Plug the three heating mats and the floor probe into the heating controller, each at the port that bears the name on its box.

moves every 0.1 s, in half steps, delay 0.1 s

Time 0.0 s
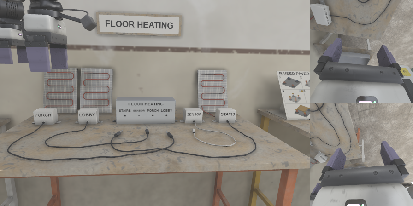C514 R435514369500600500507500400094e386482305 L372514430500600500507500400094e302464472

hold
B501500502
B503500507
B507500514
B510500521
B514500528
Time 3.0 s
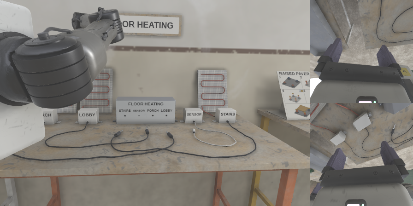C514 R409514493500600500597500477094e456483429 L332514451500600500597500478094e271464393

B510467563
B508470557
B505474551
B503477545
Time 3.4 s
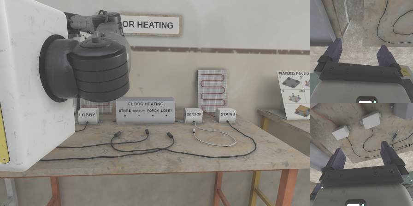C514 R398514494500600500600500493094e454483437 L328514440500600500600500493094e276464377

B502481539
B501484532
B501488525
B501491518
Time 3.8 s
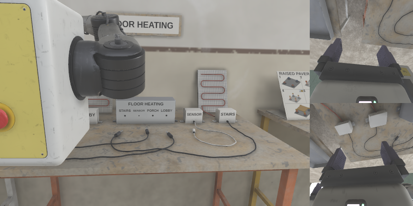C514 R389514492500600500600500505094e452482441 L326514430500600500600500505094e282464361

B500495511
hold
hold
hold
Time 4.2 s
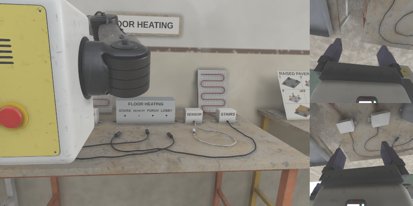C514 R386514491500600500600500508094e450482443 L325514427500600500600500509094e284464356

hold
hold
hold
hold
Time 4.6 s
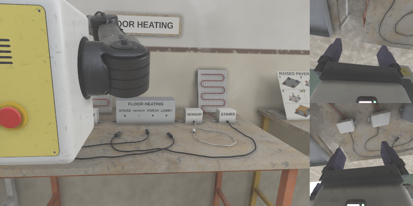C514 R386514491500600500600500508094e451482443 L325514427500600500600500509094e284464356

R503502500500500500460
R520508495503500500460
R541518488506500500460
R565526481507500502460
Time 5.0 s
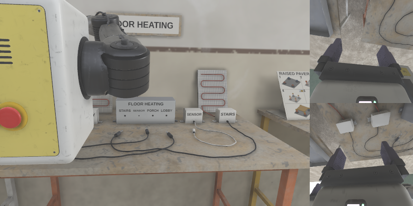C514 R388516490500600501600500508087e458482445 L325514427500600500600500509094e284464356

R580534476508498500460
R590538472510498502460
R592540469510498502461
R594542470510500502500
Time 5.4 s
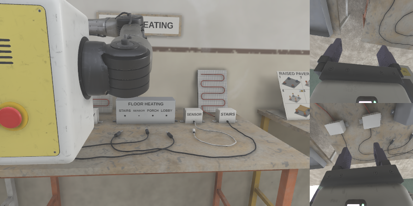C514 R402522485499600508600500509055e477482448 L325514427500600500600500509094e284464356

R594542470510500502500
R594542470510498502500e606508486
R594544470510498502500e602508479
R594544470511500500500
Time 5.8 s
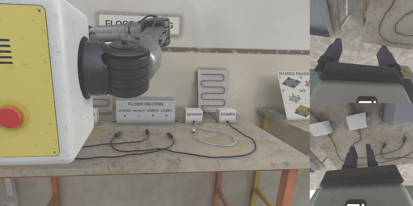C514 R422530479498599515599501510025e500483446 L325514427500600500600500509094e284464356

R594544470511500500500
R592544472511498500500
R592548472510498502500
R591548473510498502500
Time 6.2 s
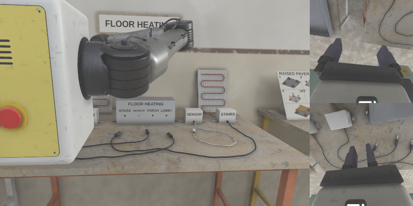C514 R441540473497597524599500511025e521487440 L325514427500600500600500509094e284464356

R591548473511500500500
R590548472511500500500e584530446
R590550472511498500500e583532439
R588554473510498502500e580538433
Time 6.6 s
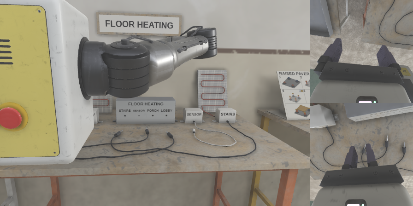C514 R460550467496595532599500512025e540494430 L325514427500600500600500509094e284464356

R587558472508500500500
R584560472508500500500
R578562474508498500500
R564562480507500502500
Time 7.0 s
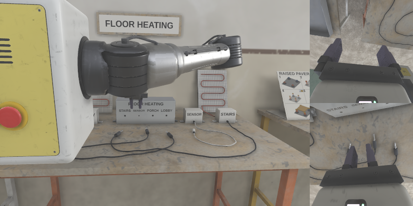C514 R478561461495592538599500512025e556503415 L325514427500600500600500509094e284464356

R548558487506500500500
R528546492
R513534496
R504518499
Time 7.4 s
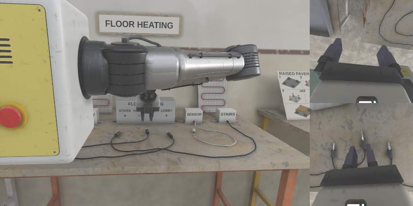C514 R489573457495591542599500513025e563510405 L325514427500600500600500509094e284464356

hold
hold
hold
R499522501
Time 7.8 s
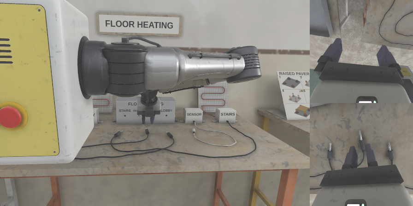C514 R490576457495591542599500513025e563511404 L325514427500600500600500509094e284464356

R500544503
R501552501e491514514
R500546500e494510511
R500534500
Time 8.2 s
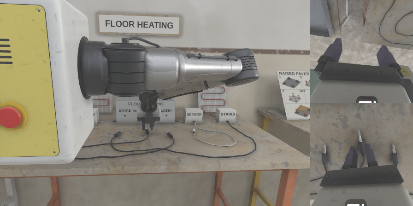C514 R490584458495591542599500513025e562513406 L325514427500600500600500509094e284464356

R500522500
hold
hold
hold
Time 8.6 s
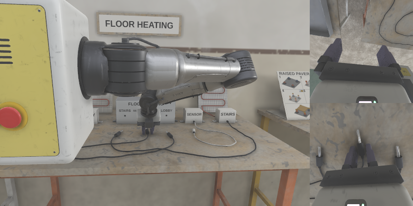C514 R490588458495591542599500513025e561515408 L325514427500600500600500509094e284464356

R500500500499500501474
hold
R500500500500500500500
hold
hold
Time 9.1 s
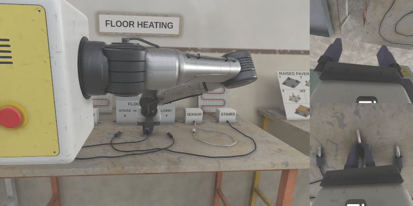C514 R490588458494591542599500513015e561515407 L325514427500600500600500509094e284464356

hold
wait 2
R504486501
R510470504
R527460513500502500500
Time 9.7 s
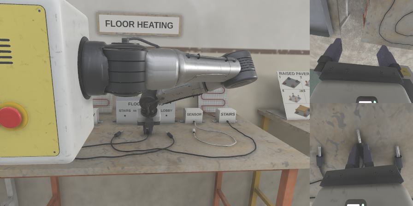C514 R490587458494591542599500513014e562515407 L325514427500600500600500509094e284464356

R545458523
R563466536500504500500
R573478546500504500500
R573488552500504500500
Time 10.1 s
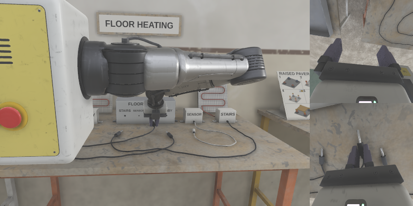C514 R500578463495591542599500511014e566512398 L325514427500600500600500509094e284464356

R566494553500504500500
R550500552
R533504546501502499500
R515504533501502499500e491492517
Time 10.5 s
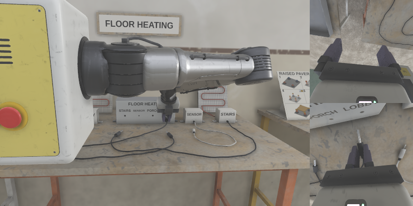C514 R512578473496591541600501509014e567512396 L325514427500600500600500509094e284464356

R505504520
R501502510
hold
hold
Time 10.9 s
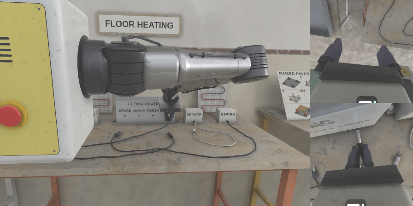C514 R514578478497591542600500508014e566511399 L325514427500600500600500509094e284464356

hold
R500498506
R498498510
R498498513
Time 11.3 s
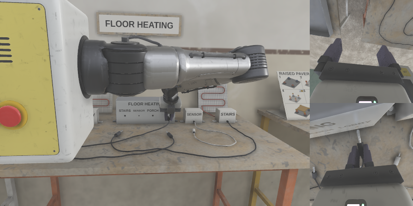C514 R514578478497591542600500508014e566511399 L325514427500600500600500509094e284464356

R498500513
R498500516
R498500518
R498498518
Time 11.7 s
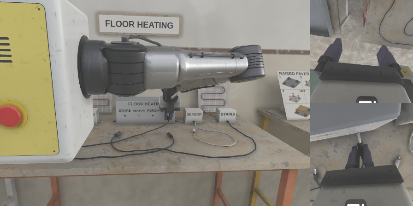C514 R513578481496591542600500508014e564510402 L325514427500600500600500509094e284464356

R498498518503500500500
R500496523
R498494527
R498494527
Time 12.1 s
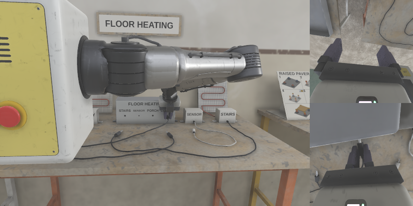C514 R513578484496591541600500508014e563510405 L325514426500600500600500509094e284464356

R498492530506500500500
R498490538
R497490542508502500500
R498488541
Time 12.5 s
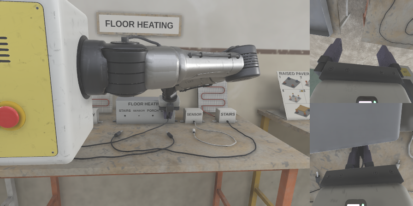C514 R513578486497591541600500508014e562510406 L325514426500600500600500509094e284464356

R499488534
hold
R500490525
R500492517506500500500
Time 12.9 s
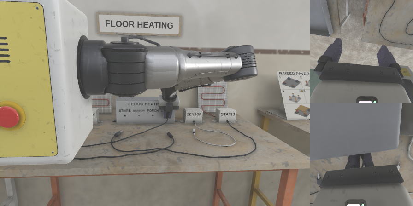C514 R513578487497591541600500508014e561510407 L325514426500600500600500509094e284464356

R501494510
R500498503503500500500
R500498497500500500500
R501500496
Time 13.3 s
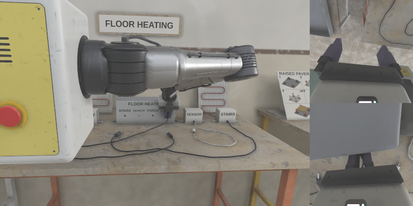C514 R513578487497591542600500508014e562510407 L325514427500600500600500509094e284464356

hold
hold
R501500496500500500512
hold
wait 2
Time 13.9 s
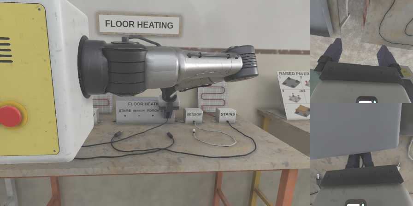C514 R513578487497591542600500508014e562511406 L325514427500600500600500509094e284464356

hold
hold
hold
hold
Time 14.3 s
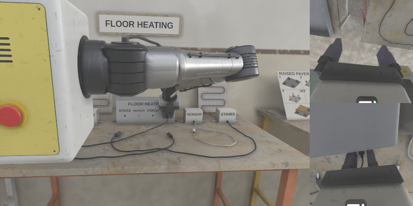C514 R513578487497591542600500508026e562510406 L325514427500600500600500509094e284464356

R500500500
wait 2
R500486489
R502474476
R504470455500496500500
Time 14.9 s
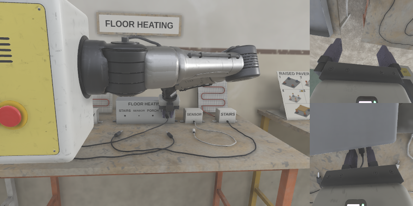C514 R513576485497591542600500508026e563510405 L325514427500600500600500509094e284464356

R504476435500492500500
R504484418500488500500
R504492410499486501500
R504500407499484501500
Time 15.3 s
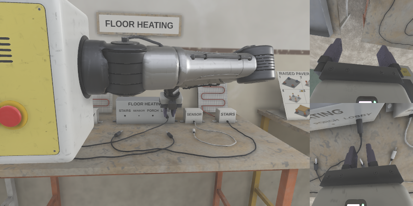C514 R514572471494591542599500514026e568511394 L325514427500600500600500509094e284464356

R504504410500484500500
R503510419500484500500
R502512434500486500500
R501514455500488500500
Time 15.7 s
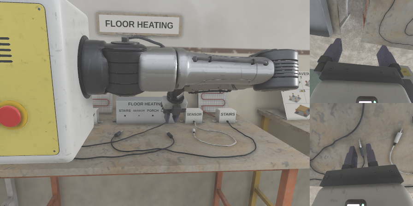C514 R514573452489591541597500526026e573514374 L325514427500600500600500509094e284464356

R502514473500492500500
R500510489e500508486
hold
hold
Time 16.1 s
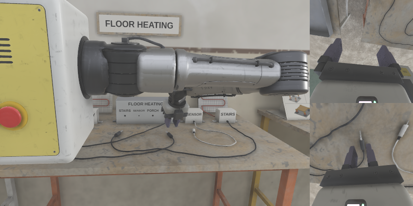C514 R515575448487590541596500530026e574515370 L325514427500600500600500509094e284464356

hold
R501524501
R501546501500498500500
R499554501
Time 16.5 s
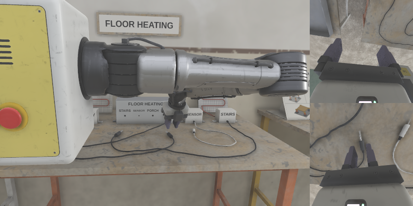C514 R515578448488591540596500529026e574516371 L325514427500600500600500509094e284464356

R499548501
R500534500
R501522499
hold
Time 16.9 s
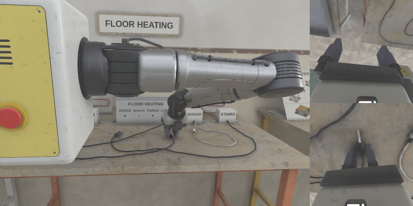C514 R515587448487591540595500530026e573516374 L325514427500600500600500509094e284464356

hold
hold
R500500500500500500474
hold
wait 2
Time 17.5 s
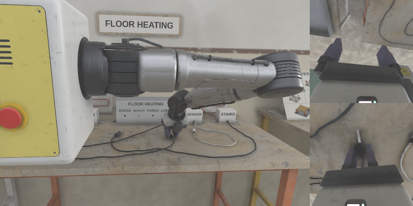C514 R515588448487591540595500530026e573516375 L325514427500600500600500509094e284464356

hold
hold
hold
hold
R499486501
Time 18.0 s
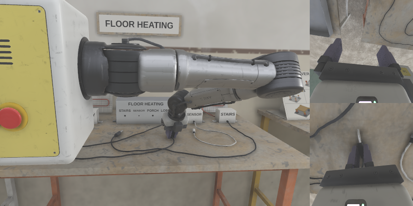C514 R515588448487591540595500530014e573516375 L325514427500600500600500509094e284464356

R496470504500502500500
R491452511500506500500
R483446520500510500500
R470446535500512500500
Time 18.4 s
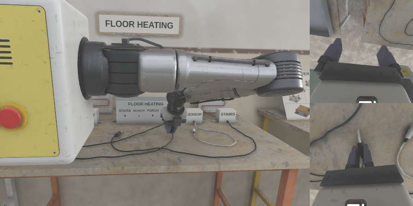C514 R513581450488591541596500528014e573516374 L325514427500600500600500509094e284464356

R457456550500512500500e482476576 Le500498500
R448472561500514500500
R448488567500514500500
R452508566500514500500
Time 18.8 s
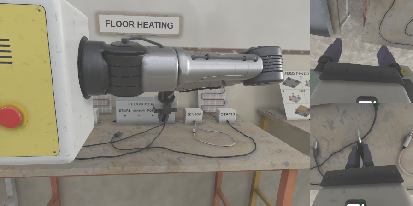C514 R503573462493591541599500517014e568510393 L325514427500600500600500509094e284464356

R459516564500512500500
R469522555500510500500
R481520544500508500500
R491516528501506501500
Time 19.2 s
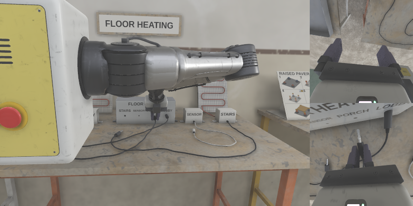C514 R497577473496591542599500510014e562510406 L325514427500600500600500509094e284464356

R497510517
R500506508
R500502503
hold
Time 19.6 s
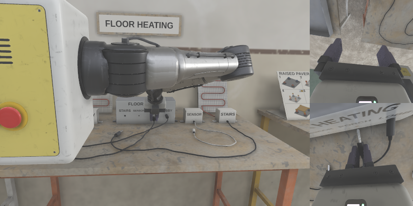C514 R496579476496591542600501508014e560510410 L325514427500600500600500509094e284464356

hold
R500500503
R500498508
R498498513
R498500513e491490511
